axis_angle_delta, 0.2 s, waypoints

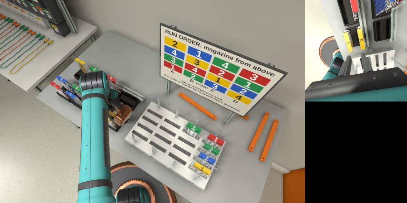R 308 253 175, 1 -1 -100, 100 6 1, 29. Base. Camera 154 -116 905, 37 31 -88, 59 -81 -3

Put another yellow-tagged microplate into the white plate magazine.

position: -2.0 3.8 -5.0; rotation: 0.72 0.39 0.57 0.9
